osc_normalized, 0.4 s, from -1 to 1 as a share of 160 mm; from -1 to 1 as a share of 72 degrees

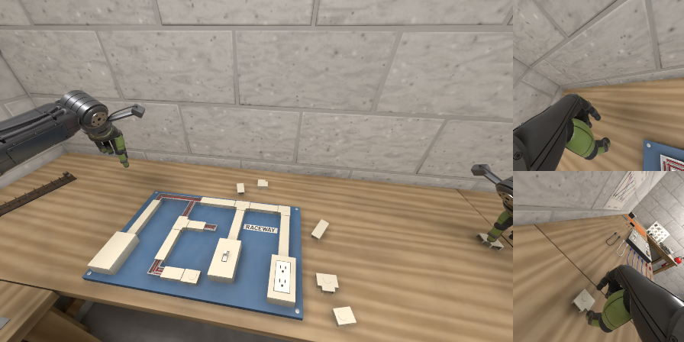R 522 -588 45, 1 -6 -100, 21 -98 6, 27, tips 15 18 124, 15 76 125, 6 44 74, -10 40 66, -21 39 60. L 563 514 152, 0 0 -100, -76 -65 -1, 22, tips 15 -21 124, 15 -73 125, 6 -43 74, -10 -40 66, -21 -39 59. Base. Camera 108 14 497, 79 13 -60, 16 -99 0

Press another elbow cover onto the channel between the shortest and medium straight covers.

[0.002, 0.007, -0.108, 0.007, 0.002, 0.006, 0.44, 0.000, 0.000, 0.000, 0.000, 0.000, 0.000, 0.000, 0.000, 0.000, 0.000, 0.000, 0.000, 0.000, 0.000, 0.000, 0.000, 0.000, 0.000, 0.000, 0.000, 0.000, 0.55, 0.000, 0.000, 0.000, 0.000, 0.000, 0.000, 0.000, 0.000, 0.000, 0.000, 0.000, 0.000, 0.000, 0.000, 0.000, 0.000, 0.000, 0.000]
